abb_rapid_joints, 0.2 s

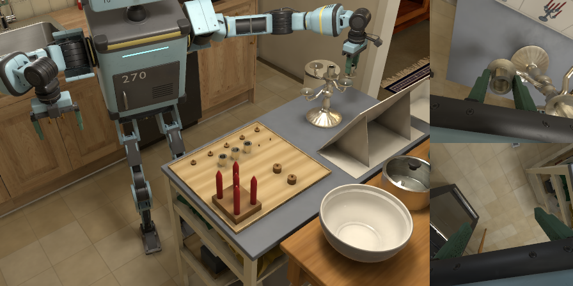R joints 138 72 -98 121 -73 101 -130, 379 -346 290, 0 0 -100, 0 100 0, 110. L joints 68 84 -29 48 74 -101 164, 314 798 203, 0 0 -100, 40 -91 0, 39. Torso joints 455. Base. Camera 1551 -259 1077, -73 26 -63, 37 93 -4
T_ROB_R: MoveAbsJ [138.1,71.9,-97.9,121.3,-73.0,101.1,-129.6], vmax, fine, tool0;
T_ROB_R: g_MoveTo 110.0;
T_ROB_L: MoveAbsJ [68.1,84.2,-28.8,48.0,74.3,-101.2,163.9], vmax, fine, tool0;
T_ROB_L: g_MoveTo 38.7;
Set_torso [455.4];
Set_base [0.0,0.0,0.0];

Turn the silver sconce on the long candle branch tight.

T_ROB_L: MoveAbsJ [68.3,84.1,-28.7,47.9,74.0,-101.4,163.9], vmax, fine, tool0;
Set_base [0.0,-0.1,0.0];
